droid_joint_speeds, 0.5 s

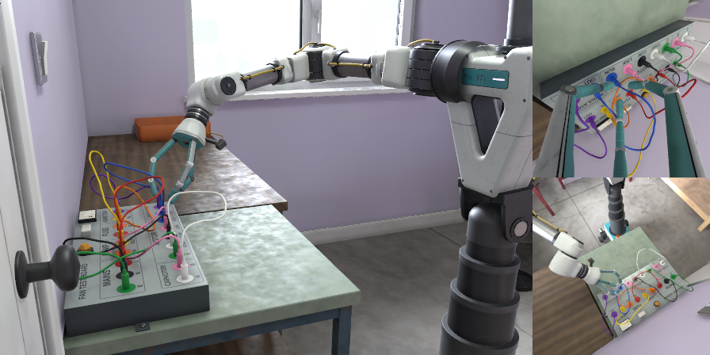R joints 100 76 -104 104 107 -44 -25, 650 -360 113, 45 47 -76, 55 52 65, 34, tips 0 -22 200, 19 11 199, -24 10 201. Torso joints 314. Base. Camera 767 720 474, -31 -91 -29, -95 32 -1

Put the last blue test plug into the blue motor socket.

[0.34, -0.13, 0.22, -0.07, 0.02, -0.69, 0.24, 0.82, 0.000, 0.000, 0.000, 0.000, 0.000, 0.000, 0.008, 0.002, 0.000, 0.007, 0.000, 0.000, 0.000]
